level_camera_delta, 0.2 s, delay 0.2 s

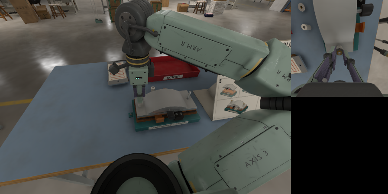R -22 313 287, 0 100 0, 8 0 -100, 20. Base. Head -10 48. Camera 1285, 0 74 67, 100 0 0

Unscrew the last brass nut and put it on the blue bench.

R500500501499614500500 B500500500
